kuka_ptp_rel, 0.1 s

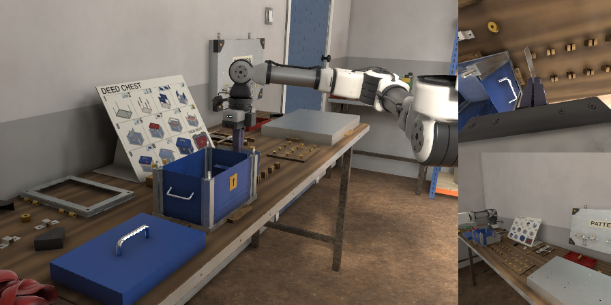R joints 65 96 -86 89 97 -93 -156, 766 -189 101, 0 3 -100, 0 -100 -4, 2. Torso joints 576. Base. Camera 224 868 445, 45 -84 -28, -88 -48 2

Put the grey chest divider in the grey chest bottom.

PTP_REL {A1 -0.46, A2 1.95, A3 1.46, A4 -1.19, A5 1.78, A6 -1.70, A7 -0.22}
GRIP(0.0)
